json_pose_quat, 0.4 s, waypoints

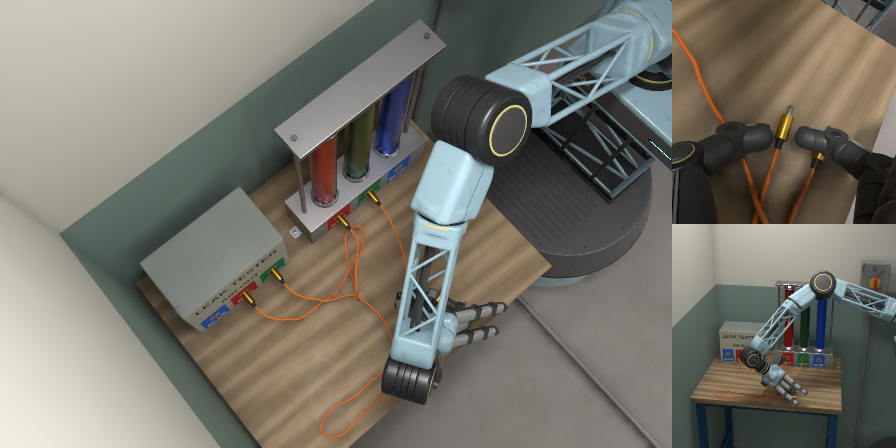R 656 66 24, -65 -27 -71, -49 86 13, 20, tips 0 -22 158, 30 125 157, 0 20 160, -30 123 158. Base. Camera 994 128 1448, -19 -22 -96, -75 66 0
{"arm": {"position": [0.656, 0.066, 0.024], "rotation": [0.380, 0.261, -0.887, 0.038], "gripper": 0.020, "thumb": [0.000, -0.022, 0.158], "index": [0.030, 0.125, 0.157], "middle": [0.000, 0.020, 0.160], "ring": [-0.030, 0.123, 0.158]}, "base": [0.000, 0.000, 0.000]}

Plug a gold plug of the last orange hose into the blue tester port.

{"arm": {"position": [0.655, 0.066, 0.015], "rotation": [0.377, 0.270, -0.885, 0.047], "gripper": 0.019, "ring": [-0.030, 0.125, 0.158]}}
